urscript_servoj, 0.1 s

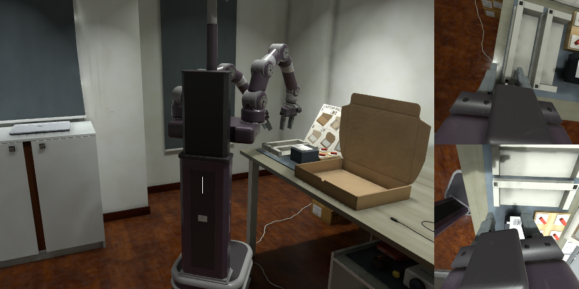R joints 26 20 28 100 15 33 -90, 406 -327 187, 6 13 -99, 78 -63 -3, 56. L joints -37 55 13 70 34 13 -44, 538 -203 146, 34 -41 -84, -77 -64 0, 42. Torso joints 717. Base. Camera -1689 -477 662, 93 25 -27, 27 -96 1
servoj([0.4625, 0.3510, 0.4898, 1.7402, 0.2607, 0.5737, -1.5725]) # right
rq_move(103) # right
servoj([-0.6405, 0.9575, 0.2221, 1.2136, 0.5881, 0.2328, -0.7760]) # left
rq_move(141) # left
set_torso([0.717])
set_base([0.000, 0.000, 0.0000])

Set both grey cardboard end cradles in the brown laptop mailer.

servoj([0.4207, 0.4164, 0.4891, 1.6584, 0.1963, 0.5810, -1.8089]) # right
rq_move(111) # right
servoj([-0.6396, 0.9563, 0.2256, 1.2108, 0.5974, 0.2348, -0.7847]) # left
set_base([0.000, 0.000, -0.0004])
